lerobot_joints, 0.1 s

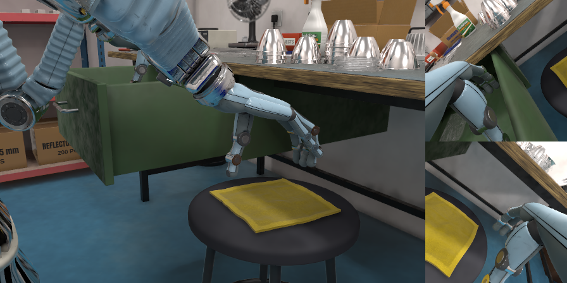R joints 14 79 -26 132 10 -59 81, 509 -300 621, 0 0 -100, 99 -15 0, 108, tips 16 23 126, 25 155 127, 7 155 127, -11 156 122, -28 156 103. L joints 32 12 -27 142 -14 -108 30, 495 60 706, 0 0 -100, -100 0 0, 108, tips 16 -23 126, 25 -155 127, 7 -155 127, -11 -156 122, -28 -156 103. Torso joints 170. Camera 103 -742 820, 54 80 -27, 83 -56 -1
{"right_j1.pos": 13.6, "right_j2.pos": 79.4, "right_j3.pos": -25.9, "right_j4.pos": 132.4, "right_j5.pos": 10.1, "right_j6.pos": -59.3, "right_j7.pos": 81.4, "right_grip.pos": 100, "right_thumb_x.pos": 16.1, "right_thumb_y.pos": 22.8, "right_thumb_z.pos": 126.3, "right_index_x.pos": 24.9, "right_index_y.pos": 155.2, "right_index_z.pos": 127.3, "right_middle_x.pos": 6.5, "right_middle_y.pos": 155.1, "right_middle_z.pos": 127.3, "right_ring_x.pos": -11.4, "right_ring_y.pos": 155.8, "right_ring_z.pos": 122.5, "right_little_x.pos": -28.0, "right_little_y.pos": 155.9, "right_little_z.pos": 103.0, "left_j1.pos": 31.5, "left_j2.pos": 11.6, "left_j3.pos": -26.6, "left_j4.pos": 142.1, "left_j5.pos": -13.8, "left_j6.pos": -108.1, "left_j7.pos": 30.1, "left_grip.pos": 100, "left_thumb_x.pos": 16.1, "left_thumb_y.pos": -22.7, "left_thumb_z.pos": 126.3, "left_index_x.pos": 24.9, "left_index_y.pos": -155.3, "left_index_z.pos": 127.3, "left_middle_x.pos": 6.5, "left_middle_y.pos": -155.1, "left_middle_z.pos": 127.3, "left_ring_x.pos": -11.4, "left_ring_y.pos": -155.8, "left_ring_z.pos": 122.4, "left_little_x.pos": -28.0, "left_little_y.pos": -155.7, "left_little_z.pos": 103.1, "t1.pos": 170.4}

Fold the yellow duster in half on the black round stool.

{"right_j1.pos": 15.6, "right_j2.pos": 77.6, "right_j3.pos": -27.0, "right_j4.pos": 131.2, "right_j5.pos": 10.3, "right_j6.pos": -60.0, "right_j7.pos": 80.1, "right_grip.pos": 99, "right_thumb_x.pos": 16.1, "right_thumb_y.pos": 29.8, "right_thumb_z.pos": 127.3, "right_index_x.pos": 24.9, "right_index_y.pos": 145.2, "right_index_z.pos": 127.3, "right_middle_x.pos": 6.5, "right_middle_y.pos": 146.1, "right_middle_z.pos": 127.3, "right_ring_x.pos": -11.4, "right_ring_y.pos": 146.8, "right_ring_z.pos": 122.5, "right_little_x.pos": -27.0, "right_little_y.pos": 150.9, "right_little_z.pos": 106.0, "left_j1.pos": 31.6, "left_j2.pos": 11.6, "left_j3.pos": -26.5, "left_j4.pos": 142.0, "left_j5.pos": -13.7, "left_j6.pos": -108.0, "left_j7.pos": 30.1, "left_grip.pos": 100, "left_thumb_x.pos": 16.1, "left_thumb_y.pos": -22.7, "left_thumb_z.pos": 126.3, "left_index_x.pos": 24.9, "left_index_y.pos": -155.3, "left_index_z.pos": 127.3, "left_middle_x.pos": 6.5, "left_middle_y.pos": -155.1, "left_middle_z.pos": 127.3, "left_ring_x.pos": -11.4, "left_ring_y.pos": -155.8, "left_ring_z.pos": 122.4, "left_little_x.pos": -28.0, "left_little_y.pos": -155.7, "left_little_z.pos": 103.1, "t1.pos": 170.4}
